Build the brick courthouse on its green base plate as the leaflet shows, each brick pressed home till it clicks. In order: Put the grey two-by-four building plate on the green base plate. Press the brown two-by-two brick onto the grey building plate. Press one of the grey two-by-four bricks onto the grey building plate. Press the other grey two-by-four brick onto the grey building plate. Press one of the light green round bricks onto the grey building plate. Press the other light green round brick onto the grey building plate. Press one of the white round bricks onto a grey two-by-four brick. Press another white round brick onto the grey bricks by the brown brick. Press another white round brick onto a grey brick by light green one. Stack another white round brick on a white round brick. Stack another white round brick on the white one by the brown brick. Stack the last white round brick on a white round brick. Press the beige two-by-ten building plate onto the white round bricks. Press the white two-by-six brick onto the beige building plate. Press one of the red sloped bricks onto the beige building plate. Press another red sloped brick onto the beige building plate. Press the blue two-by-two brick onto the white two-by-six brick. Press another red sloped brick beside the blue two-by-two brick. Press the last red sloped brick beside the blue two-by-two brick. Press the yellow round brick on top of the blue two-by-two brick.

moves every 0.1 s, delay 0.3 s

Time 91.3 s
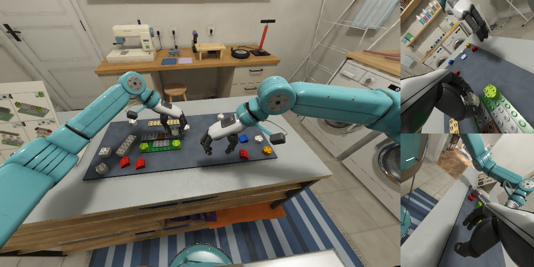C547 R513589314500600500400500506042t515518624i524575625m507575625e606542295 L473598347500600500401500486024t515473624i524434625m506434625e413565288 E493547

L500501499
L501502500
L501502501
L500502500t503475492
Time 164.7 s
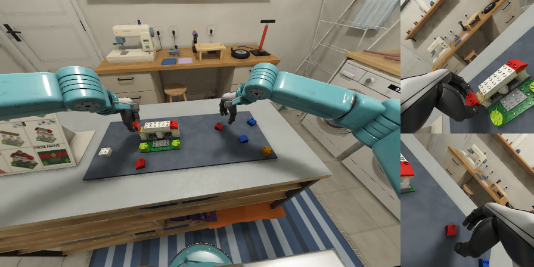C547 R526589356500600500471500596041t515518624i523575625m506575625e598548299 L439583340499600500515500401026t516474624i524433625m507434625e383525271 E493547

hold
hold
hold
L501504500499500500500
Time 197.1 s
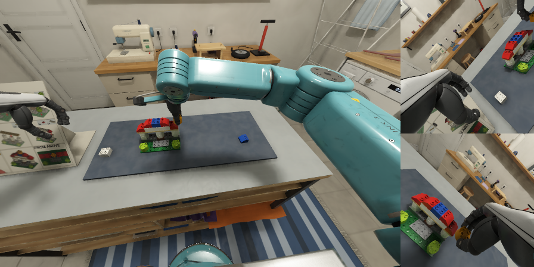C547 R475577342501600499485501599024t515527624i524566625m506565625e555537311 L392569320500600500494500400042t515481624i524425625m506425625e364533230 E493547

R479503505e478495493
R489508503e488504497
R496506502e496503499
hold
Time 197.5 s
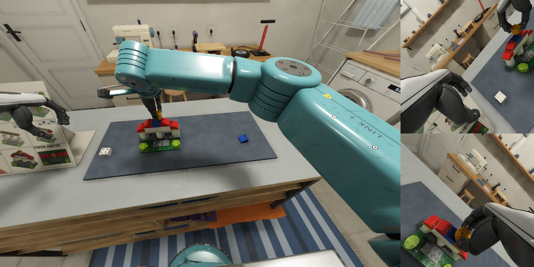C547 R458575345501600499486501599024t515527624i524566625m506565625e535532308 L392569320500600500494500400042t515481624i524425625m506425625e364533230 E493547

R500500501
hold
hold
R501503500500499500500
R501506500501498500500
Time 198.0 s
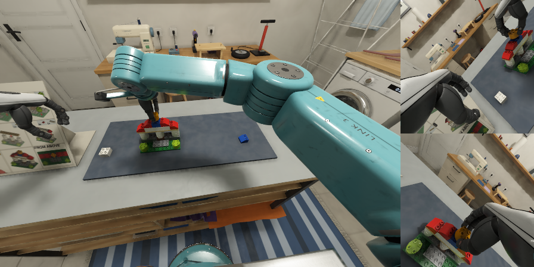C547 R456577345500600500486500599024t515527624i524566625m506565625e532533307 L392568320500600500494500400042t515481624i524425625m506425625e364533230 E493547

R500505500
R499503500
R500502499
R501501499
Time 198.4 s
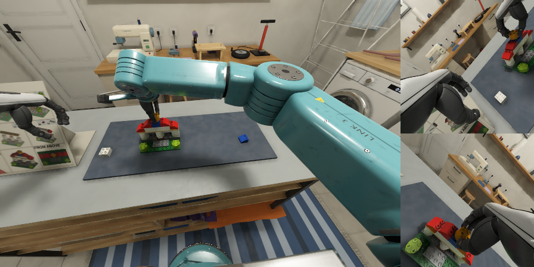C547 R457578346500600500485500599024t515527624i524566625m506565625e533534307 L392569320500600500494500400042t515481624i524425625m506425625e364534230 E493547

R501501500
R501501501
R500502500
R500504500
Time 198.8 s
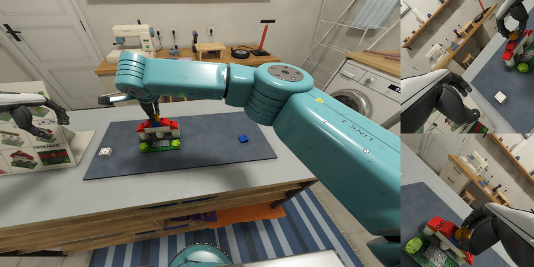C547 R456579345500600501484499599024t515527624i524566625m506565625e533534307 L392569320500600500494500400042t515481624i524425625m506425625e364534230 E493547

R500509499
R500513499
R500513499499500499500
hold
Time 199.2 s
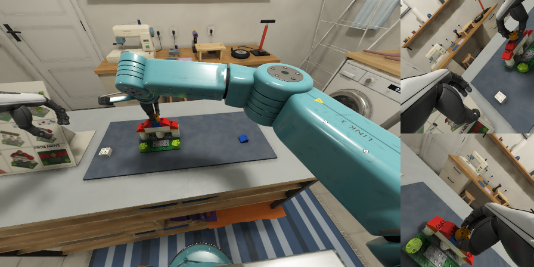C547 R456579346500600501484499599023t515527624i524566625m506565625e533534307 L392569320500600500494500400042t515481624i524425625m506425625e364534230 E493547

hold
R502510499498500503500
R502510499498500505500
R500510499499500498500
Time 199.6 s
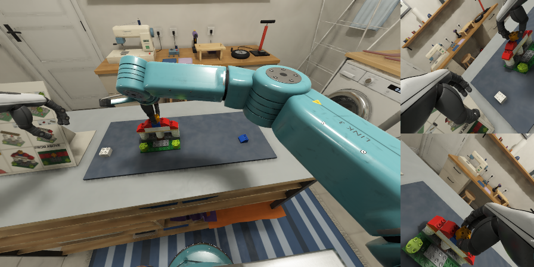C547 R456581346500600502484498599023t515527624i524565625m506565625e533535307 L392569320500600500494500400042t515481624i524425625m506425625e363534230 E493547

R498509499501500489500
R498506499500500493500
R501503500499500502500t502518495i499492498m500490497
R502502500499500505500t501506499i500497500m500496499
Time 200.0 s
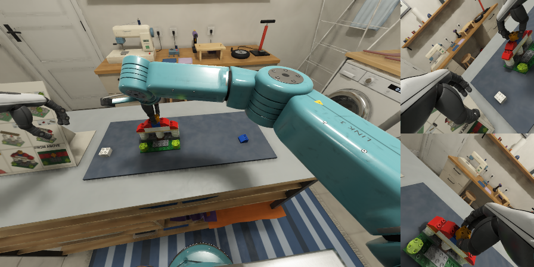C547 R456580346500600501484499599023t515527624i524565625m506565625e534536308 L392569320500600500494500400042t515481624i524425625m506425625e363534230 E493547

R501502500t500499500i500501500m500500499
R500502500i500501500m500501500
R500500500t500499500i500502500m500502500
R500492500t500498500i500502500m500502500
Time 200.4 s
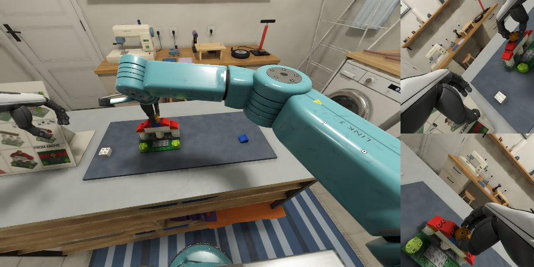C547 R456580345500600502484499599024t516526624i524566625m507565625e533535307 L392569320500600500494500400042t515481624i524425625m506425625e363534230 E493547

R502482499t500495500i500506500m500507500
R508474495500499500500t500493500i499507500m500508500e510482501
R517472491t500498500i499502500m500503500
R529476485500498500500t500495500i500505500m500505500
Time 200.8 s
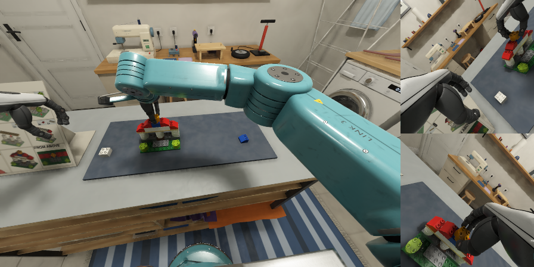C547 R457578345500600501485499599030t515523624i524569625m506568625e533535307 L392568320500600500494500400042t515481624i524425625m506425625e364534229 E493547

R539483479499497500500t500491500i500510500m500510500
R545489476499497500500t500485500i500516500m500515500
R546493475499497499500t500487500i500513500m500513500
R546497475499497499500i500508500e547498501
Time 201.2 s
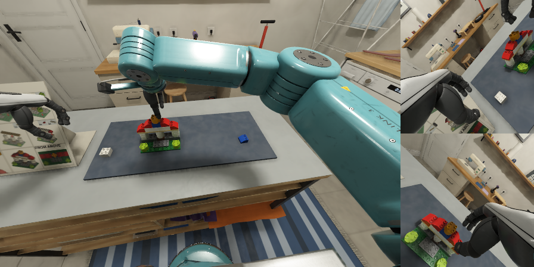C547 R465568341500600502482498598042t515518624i524575625m506575625e541529309 L392569320500600500494500400042t515481624i524425625m506425625e364534230 E493547

R546500475499497499500e547499498
R547501475499497500500e548502495
R547502474498497500500e547504492
R546504475498497499500e546503489
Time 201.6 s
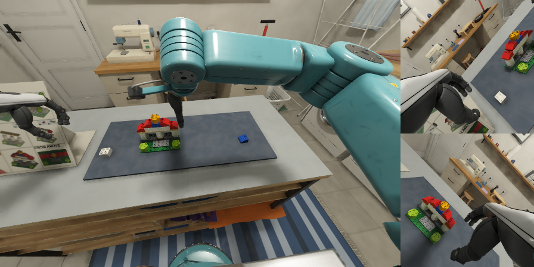C547 R485565330500600502478498597071t515504624i524590625m506590625e561527311 L392569320500600500494500400042t515481624i524425625m506425625e364533230 E493547

R544506476499497499500
R536508480499498499500
R527510485499498499500
R514507492
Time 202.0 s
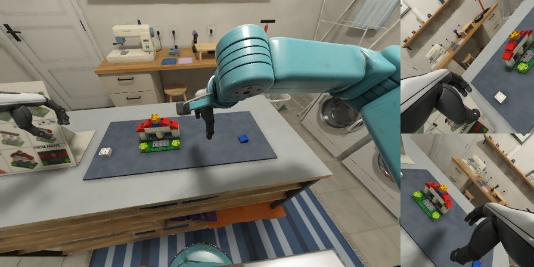C547 R504566320499600501473499596072t515503624i524591625m506590625e581528307 L392569320500600500494500400042t515481624i524425625m506425625e364534230 E493547

R505503497
hold
R500500500
hold
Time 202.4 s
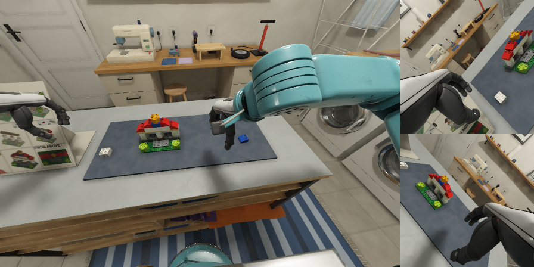C547 R513569314500600500471500596072t515503624i524591625m506590625e592531303 L392569320500600500494500400042t515481624i524425625m506425625e363534230 E493547

hold
hold
hold
hold
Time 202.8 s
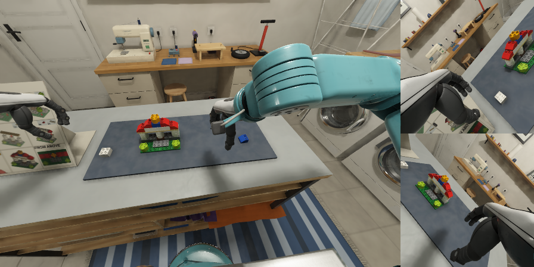C547 R513569314500600500471500596072t515503624i524591625m506590625e593531303 L392569320500600500494500400042t515481624i524425625m506425625e364534230 E493547

hold
hold
hold
hold
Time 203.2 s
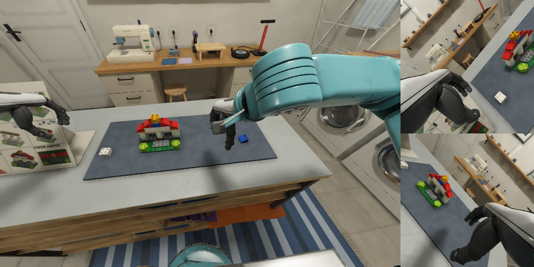C547 R513569314500600500471500596072t515503624i524591625m506590625e593531303 L392569320500600500494500400042t515481624i524425625m506425625e364534230 E493547

done
